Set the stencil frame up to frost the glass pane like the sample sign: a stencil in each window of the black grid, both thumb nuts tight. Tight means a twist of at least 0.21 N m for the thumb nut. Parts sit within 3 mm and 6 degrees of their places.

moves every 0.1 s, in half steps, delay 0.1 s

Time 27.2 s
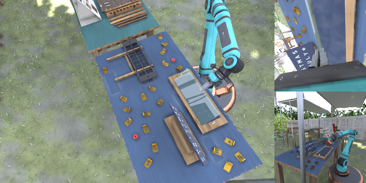C561 R575739378438574475569567528005

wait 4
R503496499
hold
hold
hold
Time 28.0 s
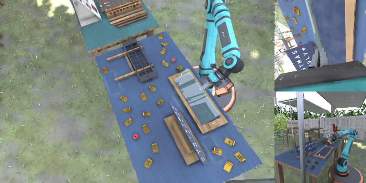C561 R575739378438574475569567528005

R500498500500500500531
hold
hold
hold
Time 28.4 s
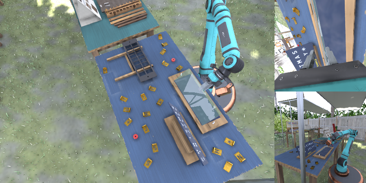C561 R575739378438575475569567528036

R504504500499500502500
R510512502499500504500
R517524507498500506500
R520536508497500507500
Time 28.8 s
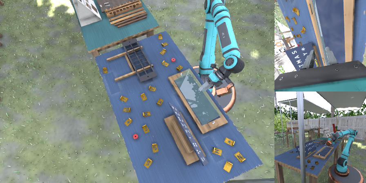C561 R576740378437573475568568527036

R520544508497500507500
R519550507497500507500
R516550504
R514548503500500500500
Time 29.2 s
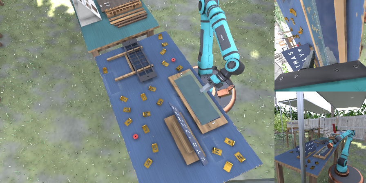C561 R580748380434570473565571526036

R510540502502500494500
R508530501504500491500
R506522500506500485500
R504516500512500477500
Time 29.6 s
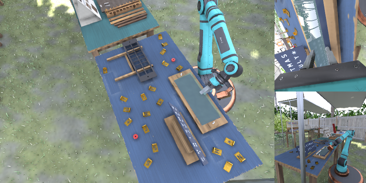C561 R581755380436573474567569527036

R504510501514500469500
R506508502515500463500
R506506500515500463500
R506506500515500463500
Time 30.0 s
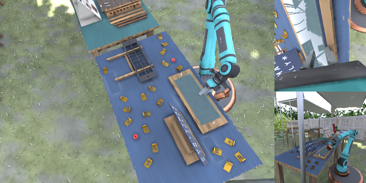C561 R582758381452586481580551532036

R506504500513500467500
R508498501511500474500
R510476502507500481500
R507442499506500490500
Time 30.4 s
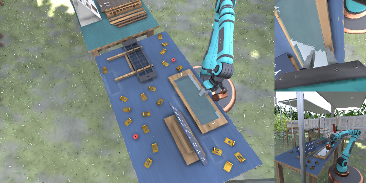C561 R583759381470595488588532536036

R496422483505500487500
R479424461509502478500
R465442443512502470500
R460458434515500467500
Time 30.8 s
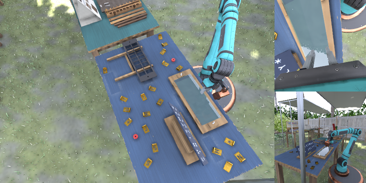C561 R581746377481598492591520536036

R465468443514500471500
R473478459509500478500
R486486477505500487500
hold
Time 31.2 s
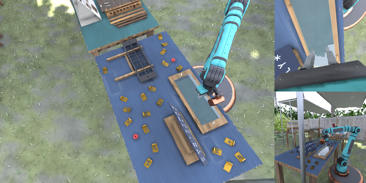C561 R575740367499600499593501537036

hold
R501498503
hold
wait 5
R503500488500500500464
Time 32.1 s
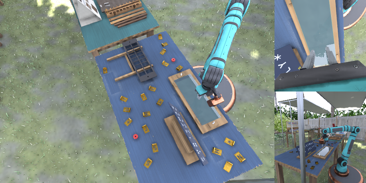C561 R575740367500600500593500537036

R505500467
R510502433
R514504402
R515510379
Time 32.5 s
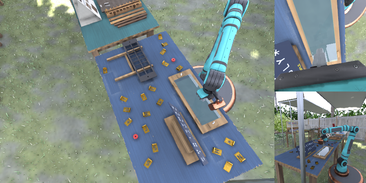C561 R576740359500600500593500537000

R515516368
R517524367
R516534375
R514548406
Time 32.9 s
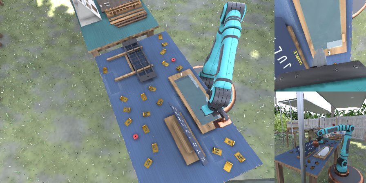C561 R578744335500600501593500537000

R508560443
R505562478
R502556494
R500546500
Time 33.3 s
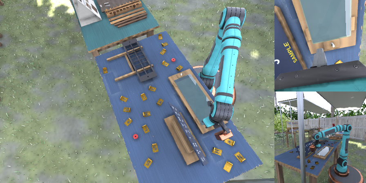C561 R580755324500600501593500537000

R499538502
R499522502
hold
R501498503
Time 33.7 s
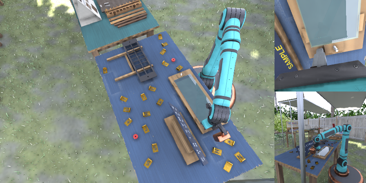C561 R580761324500600500593500537000

hold
hold
hold
hold
hold
R499498504
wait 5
R500496504
R499496508
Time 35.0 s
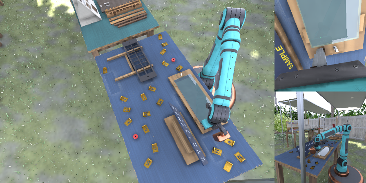C561 R579761324500600500593500537000

R496496511
R495498513
R495498511
R498498510
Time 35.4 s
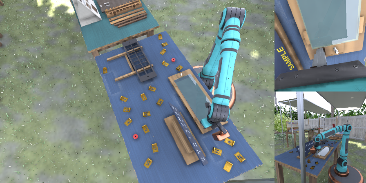C561 R579761326500600500593500538000

hold
R500496504
R500496504
hold
hold
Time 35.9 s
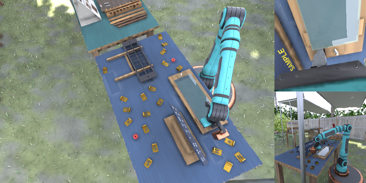C561 R579761327500600500593500537000

R502498501500500500516
R503496499
R503484499
R506464502
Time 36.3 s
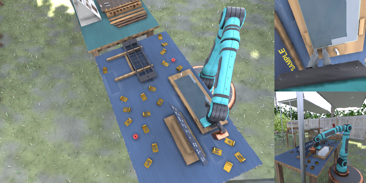C561 R578761326500600500593500537015

R504430510
R501404524
R492412562
R491434598
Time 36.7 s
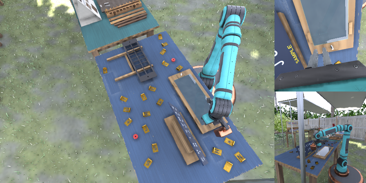C561 R579749329500600500593500537016

R488456627
R488468636
R488480631
R490488621
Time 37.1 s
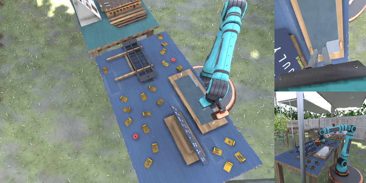C561 R576741351500600499593500538016

R493494592
R495498561
R497500529
R499500513
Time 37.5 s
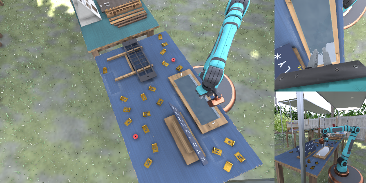C561 R575740367500600499593500537016

hold
hold
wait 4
R503500499
hold
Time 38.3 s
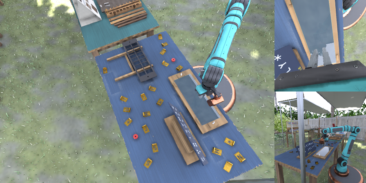C561 R575740367500600500593500537016

hold
hold
R488496514500500500514
R473496530
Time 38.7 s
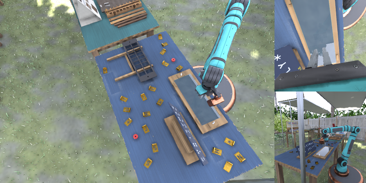C561 R575740367500600500593500537016

R447494556
R428494577
R415494588
R411494593
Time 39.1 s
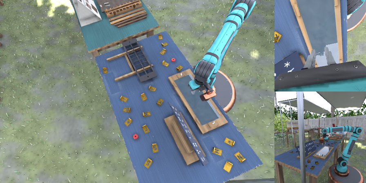C561 R564739378501600500593499537030

R411496593
R411494593
R411494593
R408494594
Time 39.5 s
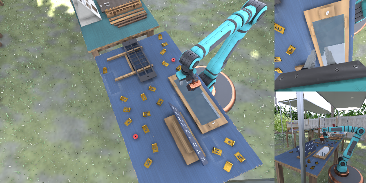C561 R548738394501600499593499537030

R405496597
R401498600
R398500603
R396504607
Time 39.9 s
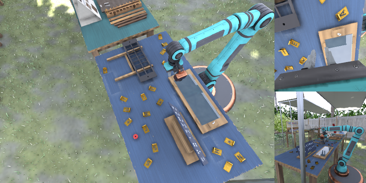C561 R531738412501600499593500537030

R393508610
R392514612
R392518612
R392518612
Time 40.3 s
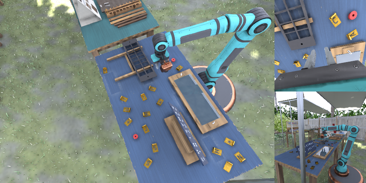C561 R511740431501600499593500537030

R392520612
R392520612
R392520612
R396522607
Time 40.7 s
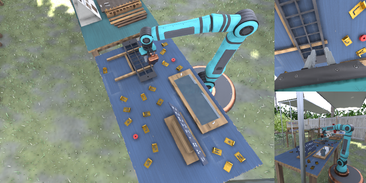C561 R491744452501600499593500537030

R401528602
R423534579
R452540550
R481532520
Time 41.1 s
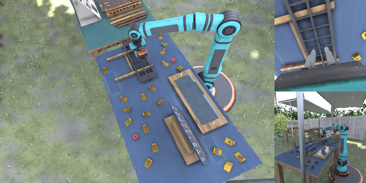C561 R474750469501600499593500537030

hold
hold
hold
hold
hold
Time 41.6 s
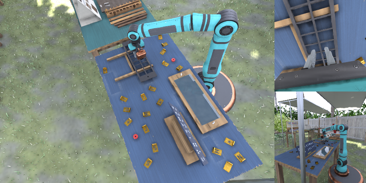C561 R473753470500600500593500537030

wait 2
R503506499
R503516499
R503528499
R503532499
